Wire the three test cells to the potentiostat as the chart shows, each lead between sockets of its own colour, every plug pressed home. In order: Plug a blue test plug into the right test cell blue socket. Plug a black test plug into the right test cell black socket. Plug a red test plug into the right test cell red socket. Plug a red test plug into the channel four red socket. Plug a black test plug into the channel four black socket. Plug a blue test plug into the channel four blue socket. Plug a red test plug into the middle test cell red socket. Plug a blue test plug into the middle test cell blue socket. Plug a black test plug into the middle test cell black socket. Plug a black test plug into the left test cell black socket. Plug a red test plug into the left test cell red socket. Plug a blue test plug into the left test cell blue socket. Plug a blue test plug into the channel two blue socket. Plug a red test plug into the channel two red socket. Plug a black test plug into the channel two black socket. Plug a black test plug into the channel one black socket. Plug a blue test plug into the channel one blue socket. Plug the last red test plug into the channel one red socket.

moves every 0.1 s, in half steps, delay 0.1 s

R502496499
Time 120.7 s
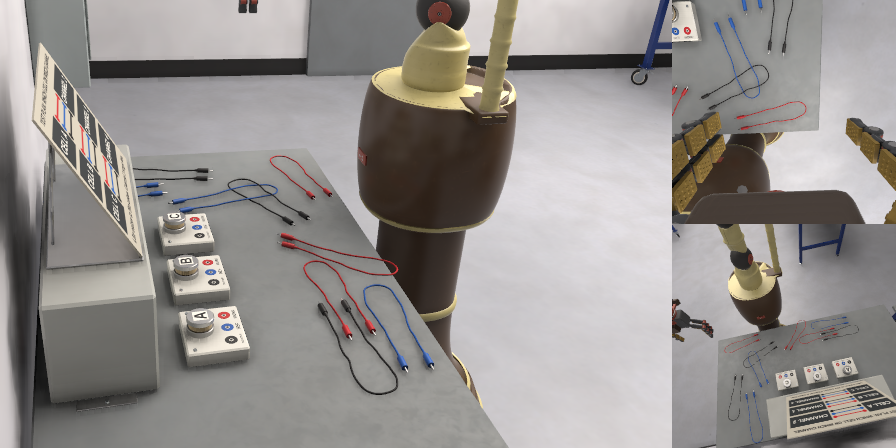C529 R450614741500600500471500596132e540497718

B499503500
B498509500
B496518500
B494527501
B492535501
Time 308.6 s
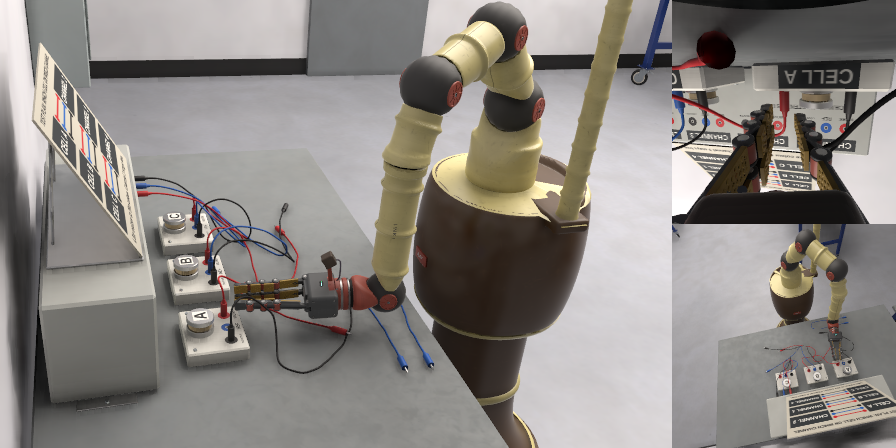C529 R474711559401508491509502400027e554602578

R543412509481534472500
R538404506478538467500
R543408503476538465500
R561422496474536464500
R582442489474532464500
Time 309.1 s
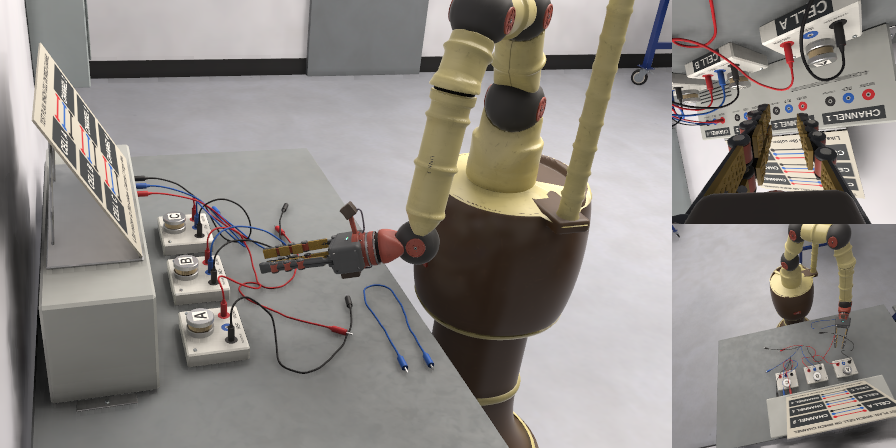C529 R486690561407534515479485403030e572569584

R594464482474530466500
R601480479472528466500
R603492480472526464500
R603496480472524464500
R603500478473522462500
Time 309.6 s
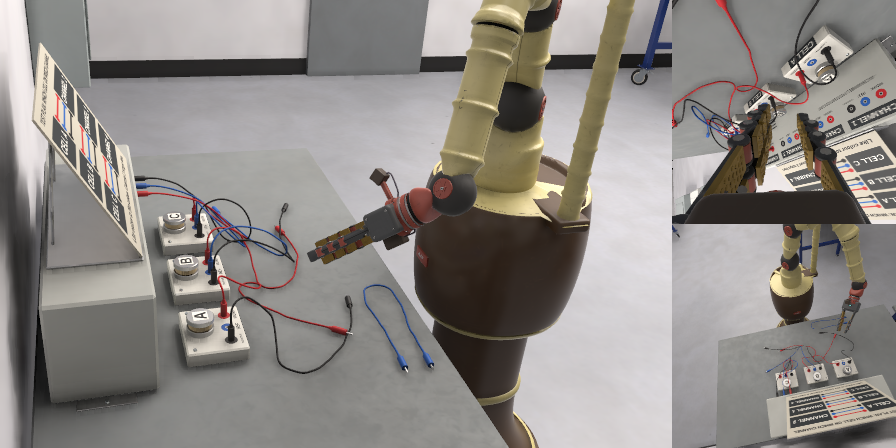C529 R511681556428565524449474418030e586550593

R603500478475522462500
R603502478474522464500
R603510478472522464500
R601524477473520462500
R594536480475520462500
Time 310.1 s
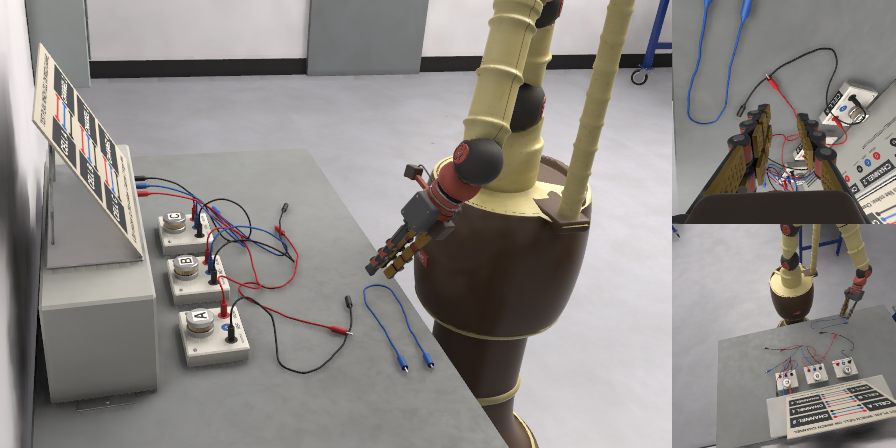C529 R539683549457589516426476437030e593541601

R579558482475524462500
R566576487475528462500
R551588489474528464500
R539590492475528469500
R526582497480524474500
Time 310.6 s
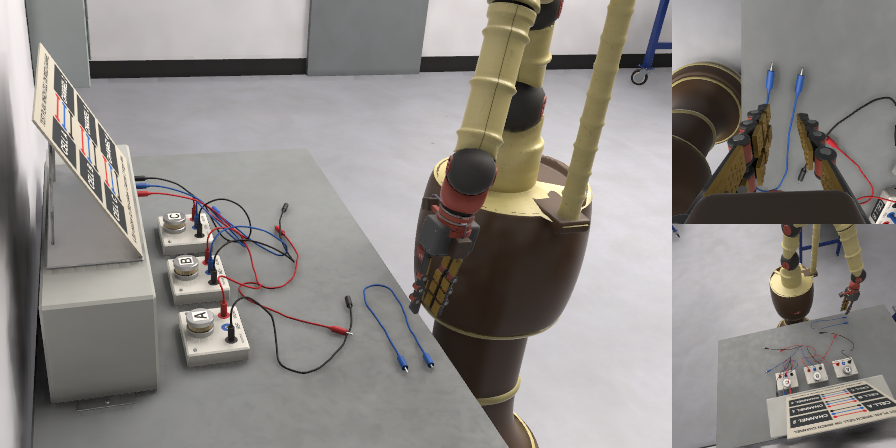C529 R559700544489599501409490460030e589544597

R515570498484520481500
R506552500490512489500
R503538503
R502518501
hold
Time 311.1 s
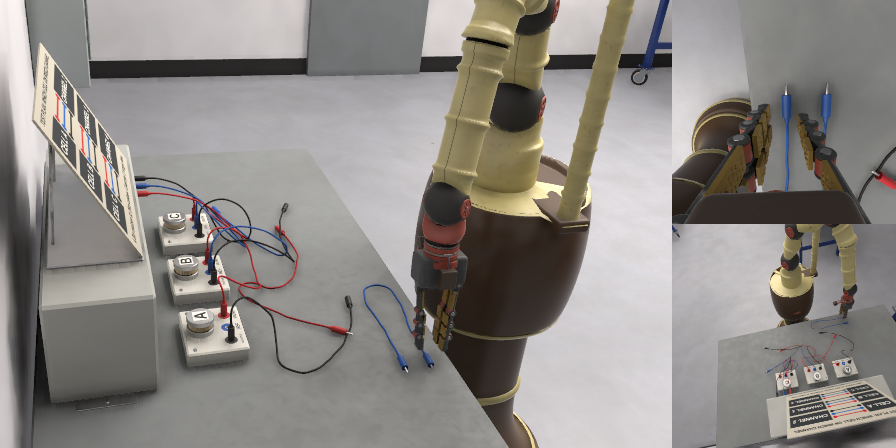C529 R562718543502600491403500474030e581554589

hold
hold
hold
R498500501500502500500
R494504500502504501500
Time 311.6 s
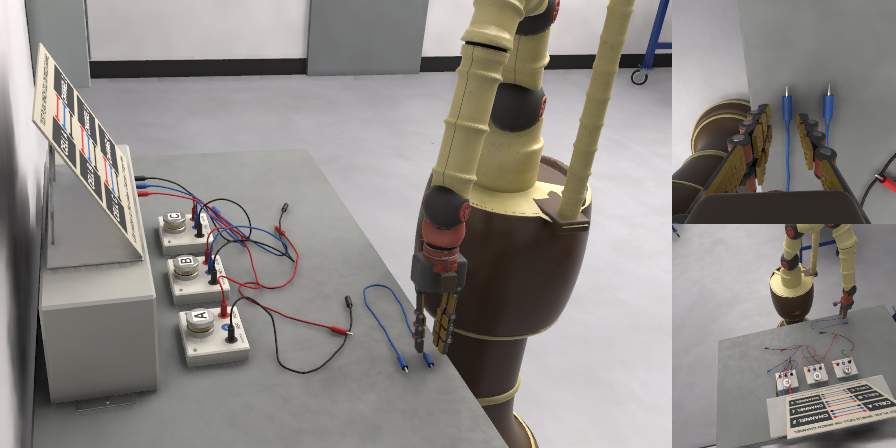C529 R562719543502599490403500474030e581555589

R494506500
R498506501
R501508504
R501508502
R501508502
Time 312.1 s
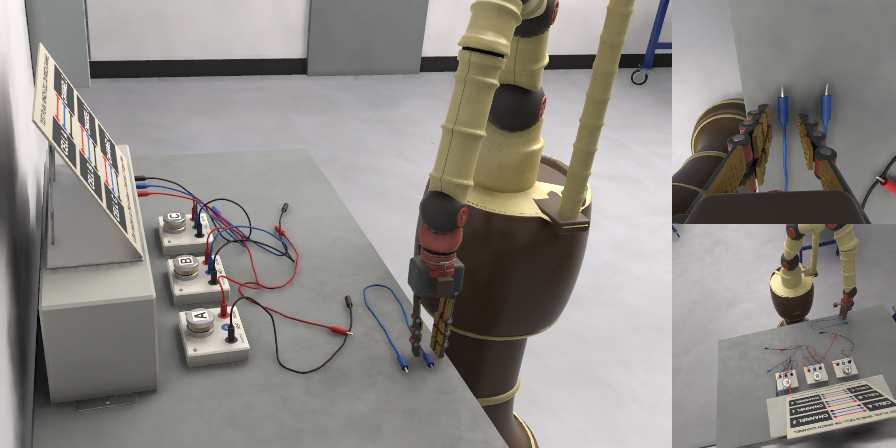C529 R561722543502600491403500476030e580557587

R501506502
R501508502
R501508502
hold
R501496502
